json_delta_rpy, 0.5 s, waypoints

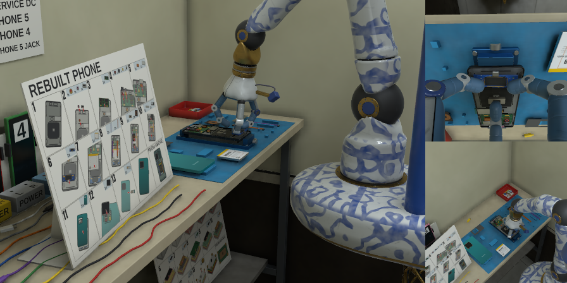R 425 -54 38, 16 0 -99, 50 86 8, 33, tips 0 -27 133, 21 13 132, -19 10 131. Base. Camera -145 1287 477, 41 -86 -31, -90 -43 0

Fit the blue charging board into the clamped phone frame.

{"arm": {"position": {"x": 1.0, "y": 0.9, "z": -10.5}, "rotation": {"roll": 0.1, "pitch": 0.1, "yaw": 0.0}, "grip": 0.13, "thumb": {"thumb_x": 0.0, "thumb_y": 2.2, "thumb_z": -1.5}, "index": {"index_x": -3.0, "index_y": -3.0, "index_z": -1.7}, "middle": {"middle_x": 0.1, "middle_y": -0.1, "middle_z": 0.1}}, "base": {"forward": 0.3, "left": 0.1, "turn_left": 0.0}}
